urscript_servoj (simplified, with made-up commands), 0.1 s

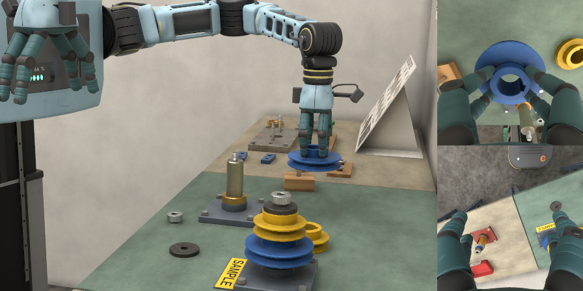R joints -14 132 39 123 -46 82 140, 356 -205 1173, 0 0 -100, 0 100 0, 112, tips 19 -66 131, 19 66 131, -19 66 131, -19 -66 131. L joints 107 57 -113 89 -81 82 -41, 519 333 1006, 0 0 -100, 34 -94 0, 37, tips 19 27 130, 19 -27 131, -19 -27 131, -19 26 131. Torso joints 739. Base. Camera 1060 -793 1302, -55 80 -23, 82 57 1
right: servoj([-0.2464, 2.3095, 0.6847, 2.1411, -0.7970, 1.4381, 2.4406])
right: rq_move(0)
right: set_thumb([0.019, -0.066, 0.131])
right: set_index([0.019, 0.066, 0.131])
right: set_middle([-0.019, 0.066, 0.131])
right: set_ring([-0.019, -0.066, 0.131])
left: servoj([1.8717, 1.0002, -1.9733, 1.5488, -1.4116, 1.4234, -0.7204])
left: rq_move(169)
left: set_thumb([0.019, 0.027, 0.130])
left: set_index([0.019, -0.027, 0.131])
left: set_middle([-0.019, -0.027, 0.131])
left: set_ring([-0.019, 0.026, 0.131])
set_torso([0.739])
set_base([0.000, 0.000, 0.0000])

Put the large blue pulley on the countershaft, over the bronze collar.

right: servoj([-0.2428, 2.3054, 0.6826, 2.1458, -0.7994, 1.4377, 2.4421])
left: servoj([1.9463, 1.0933, -1.9188, 1.7965, -1.4120, 1.5175, -1.1231])
left: rq_move(203)
left: set_thumb([0.018, 0.004, 0.122])
left: set_index([0.019, 0.009, 0.115])
left: set_middle([-0.019, 0.009, 0.115])
left: set_ring([-0.019, -0.008, 0.115])
